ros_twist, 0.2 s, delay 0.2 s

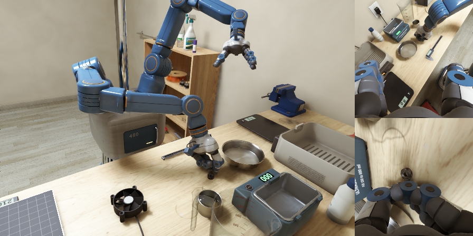R 632 29 16, 45 11 -88, -86 -22 -47, 0, tips 0 -22 116, 16 -19 88, -15 -5 111. L 444 288 303, 53 -52 -67, -78 -62 -14, 115, tips 0 72 116, 15 -71 117, -15 -71 117. Camera 1033 -416 495, -72 53 -46, 57 82 6

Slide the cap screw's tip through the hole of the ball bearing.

right_twist: {linear: {x: 0.000, y: 0.000, z: 0.039}, angular: {x: 0.00, y: 0.00, z: 0.00}}
right_gripper: {position: 0.000}
right_thumb: {thumb_x: 0.000, thumb_y: 0.000, thumb_z: 0.000}
right_index: {index_x: 0.000, index_y: 0.000, index_z: 0.000}
right_middle: {middle_x: 0.000, middle_y: 0.000, middle_z: 0.000}
left_twist: {linear: {x: 0.000, y: 0.000, z: 0.000}, angular: {x: 0.00, y: 0.00, z: 0.00}}
left_gripper: {position: 0.115}
left_thumb: {thumb_x: 0.000, thumb_y: 0.000, thumb_z: 0.000}
left_index: {index_x: 0.000, index_y: 0.000, index_z: 0.000}
left_middle: {middle_x: 0.000, middle_y: 0.000, middle_z: 0.000}
